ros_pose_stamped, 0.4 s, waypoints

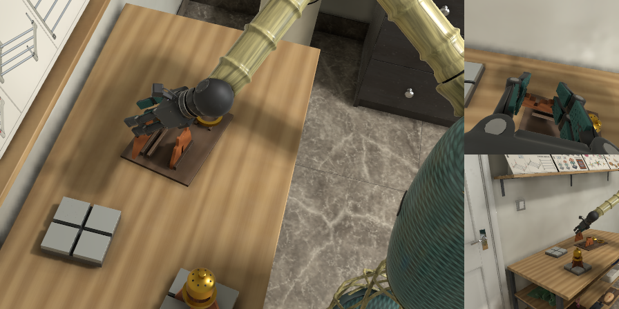R 827 44 158, 74 0 -68, 1 -100 0, 51. Base. Camera 300 1097 1473, 17 -62 -77, -91 -40 11
pose: {position: {x: 0.8266, y: 0.0438, z: 0.1577}, orientation: {x: 0.916, y: 0.004, z: 0.402, w: 0.001}}
gripper: {position: 0.0509}
base: {forward: 0.0000, left: 0.0000, turn_left: 0.000}

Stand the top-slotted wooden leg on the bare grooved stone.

pose: {position: {x: 0.8382, y: 0.2061, z: 0.1583}, orientation: {x: 0.914, y: 0.054, z: 0.400, w: -0.022}}
gripper: {position: 0.0383}
base: {forward: 0.0001, left: 0.0000, turn_left: -0.001}
